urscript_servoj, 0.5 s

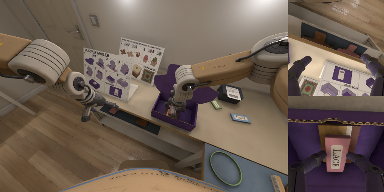R joints 101 12 -121 100 -67 -11 112, 432 -184 855, 26 -12 -96, 42 91 0, 39, tips 0 -27 146, 0 28 146. L joints 117 31 -113 130 -66 -4 97, 366 193 957, 26 -8 -96, 0 100 -9, 103, tips 0 60 146, 0 -59 147. Torso joints 498. Base. Head 0 49. Camera 101 0 1364, 66 0 -75, 0 -100 0
servoj([1.7682, 0.2091, -2.1054, 1.7399, -1.1632, -0.1861, 1.9481]) # right
rq_move(177) # right
set_thumb([0.000, -0.027, 0.146]) # right
set_index([0.000, 0.028, 0.146]) # right
servoj([2.0467, 0.5379, -1.9656, 2.2621, -1.1545, -0.0697, 1.6983]) # left
rq_move(47) # left
set_thumb([0.000, 0.060, 0.146]) # left
set_index([0.000, -0.059, 0.147]) # left
set_torso([0.498])
set_base([0.000, 0.000, 0.0000])
set_head([0.0000, 0.8508])

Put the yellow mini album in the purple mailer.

servoj([1.7195, 0.2017, -2.1236, 1.7084, -1.1338, -0.2285, 1.9290]) # right
rq_move(171) # right
set_thumb([0.000, -0.030, 0.146]) # right
set_index([0.000, 0.031, 0.146]) # right
servoj([2.0457, 0.5380, -1.9659, 2.2598, -1.1538, -0.0690, 1.6959]) # left
set_index([0.000, -0.059, 0.146]) # left
set_base([0.000, 0.000, -0.0001])
